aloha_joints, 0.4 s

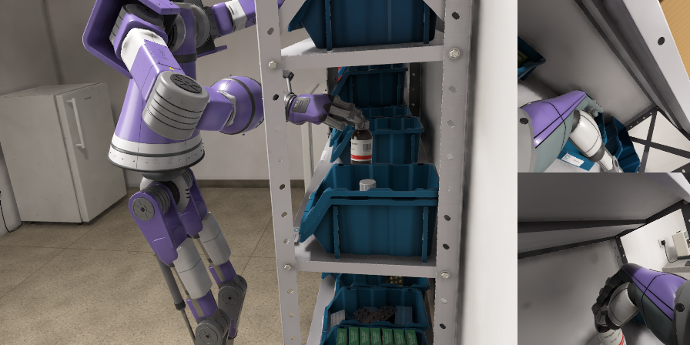R joints 64 52 -88 130 -22 -96 152, 479 -178 185, 84 25 -48, 44 -83 34, 14, tips 14 29 124, 23 55 123, 6 62 126, -10 43 56. L joints 111 42 -64 136 50 -62 155, 366 -66 542, 16 -98 -13, -98 -17 5, 96, tips 15 12 123, 21 -106 124, 4 -106 125, -13 -107 122. Torso joints 530. Camera 536 -1170 408, -26 91 -31, 97 24 -9
[1.941, 0.726, -1.112, 2.372, 0.868, -1.083, 2.702, 1.00, 0.015, 0.012, 0.123, 0.021, -0.106, 0.124, 0.004, -0.106, 0.125, -0.013, -0.107, 0.122, 1.114, 0.915, -1.530, 2.272, -0.390, -1.672, 2.657, 0.15, 0.014, 0.029, 0.124, 0.023, 0.055, 0.123, 0.006, 0.062, 0.126, -0.010, 0.043, 0.056, 0.530]

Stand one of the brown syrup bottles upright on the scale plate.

[1.944, 0.726, -1.110, 2.373, 0.870, -1.084, 2.701, 1.00, 0.015, 0.012, 0.123, 0.021, -0.106, 0.124, 0.004, -0.106, 0.125, -0.013, -0.107, 0.122, 0.960, 0.690, -1.460, 2.073, -0.523, -1.671, 2.621, 0.00, 0.015, 0.042, 0.120, 0.022, 0.054, 0.123, 0.006, 0.050, 0.121, -0.010, 0.042, 0.056, 0.529]
